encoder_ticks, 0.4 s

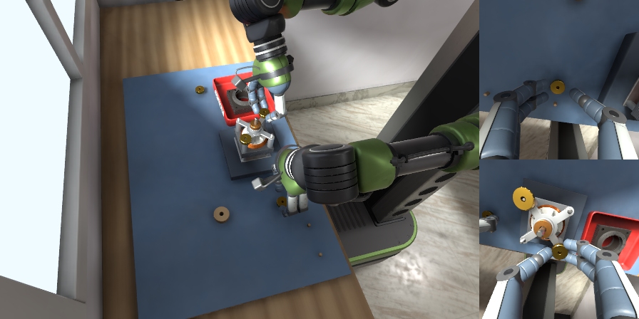R joints -18 4 99 41 -100 97, 442 -28 125, 0 1 -100, 33 -95 0, 16, tips 0 -18 145, 12 15 146, -12 15 145. L joints 0 -4 94 40 -87 94, 443 151 45, 0 0 -100, 9 -100 0, 31, tips 0 24 145, 12 -23 147, -12 -23 147. Torso joints 700. Base. Camera 630 395 637, -16 -51 -84, -97 24 4
1843,2088,3176,2514,909,3155,16,0,-18,145,12,15,146,-12,15,145,2050,2005,3116,2504,1060,3117,31,0,24,145,12,-23,147,-12,-23,147,700,0,0,2048

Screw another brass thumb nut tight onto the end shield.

1861,2088,3181,2517,894,3144,47,0,-38,145,12,34,147,-12,33,146,2050,2009,3080,2506,1086,3095,22,0,21,145,12,-18,147,-12,-18,147,701,0,0,2048
